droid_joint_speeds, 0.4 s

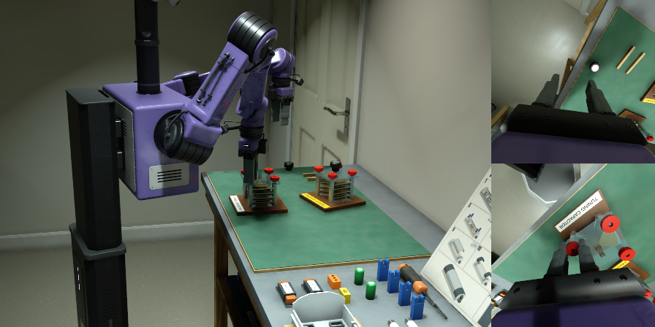R joints 158 20 41 137 -27 -54 123, 313 -95 117, 0 0 -100, 67 75 0, 23. L joints 91 38 106 68 -46 -134 -100, 613 273 177, 0 0 -100, 3 -100 0, 52. Torso joints 732. Base. Camera -423 -1548 673, 42 85 -30, 90 -44 2

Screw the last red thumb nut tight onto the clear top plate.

[-0.02, 0.01, 0.01, 0.00, -0.02, -0.02, -0.05, 0.61, 0.00, 0.00, 0.00, 0.00, 0.00, 0.00, 0.00, 0.44, 0.000, 0.000, 0.000, 0.000]
